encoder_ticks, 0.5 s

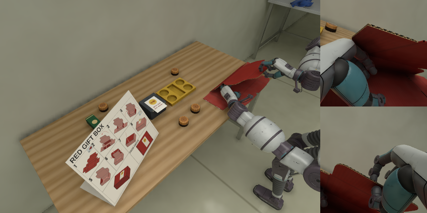R joints 57 35 -101 141 -60 -105 82, 430 -3 952, 77 2 -64, 64 0 77, 0, tips 23 50 132, 36 69 136, 9 56 79. L joints 3 16 -1 115 75 -41 -1, 521 91 803, 14 -87 -47, -98 -4 -21, 50, tips 25 -23 153, 30 -93 154, 6 -93 155. Torso joints 497. Base. Camera 104 1079 1697, 52 -45 -72, -68 -73 -4
2692,2446,897,3652,1366,854,2984,0,23,50,132,36,69,136,9,56,79,2077,2225,2036,3357,2903,1577,2032,50,25,-23,153,30,-93,154,6,-93,155,497,0,0,2048

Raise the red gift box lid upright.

2529,2463,914,3549,1139,940,3034,0,26,63,125,30,56,127,9,56,79,2078,2223,2031,3342,2902,1584,2005,52,-2,-19,150,30,-94,155,4,-88,154,496,0,0,2048
